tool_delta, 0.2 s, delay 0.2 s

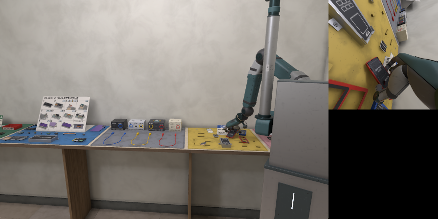R 497 523 1512, 29 87 40, -88 7 48, 32, tips 15 15 110, 16 78 110, 6 45 63. Base. Camera 1405, 0 22 98, 100 1 0

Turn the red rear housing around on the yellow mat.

R497500500500500500497t500502500i500498500m500500500 B500500500
